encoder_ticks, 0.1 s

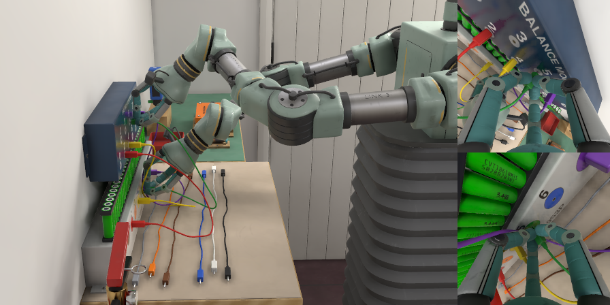R joints 73 12 -86 74 51 -74 -90, 719 -24 66, 73 6 -68, -68 -6 -73, 3, tips 0 -4 143, 11 5 145, -11 4 145. L joints 81 4 -62 70 68 -100 -100, 728 -11 248, 69 -8 -72, 71 -7 70, 4, tips 0 6 143, 11 -5 145, -11 -5 145. Torso joints 420. Base. Camera 549 1194 635, -2 -93 -37, -100 2 0
2876,2188,1069,2886,2631,1202,1024,3,0,-4,143,11,5,145,-11,4,145,2974,2098,1341,2840,2817,913,905,4,0,6,143,11,-5,145,-11,-5,145,420,0,0,2048

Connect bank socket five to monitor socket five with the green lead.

2876,2187,1069,2880,2629,1205,1021,0,0,-3,141,-2,-1,138,2,-1,138,2975,2098,1341,2838,2816,914,904,0,0,6,143,5,-4,142,-5,-3,142,420,0,0,2048
